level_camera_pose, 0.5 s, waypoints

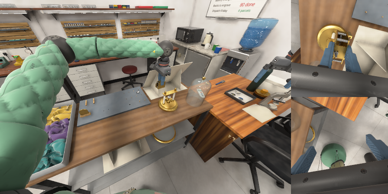R 655 281 427, 0 100 1, 89 0 -47, 110. L 105 364 564, 0 100 0, -41 0 91, 24. Base. Head 4 41. Camera 602, 0 66 75, 100 0 0
R664570357500600501589500453110 L526591391500600500459500591024 B500500500 E500500

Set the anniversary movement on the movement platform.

L545600393500600500459500591014
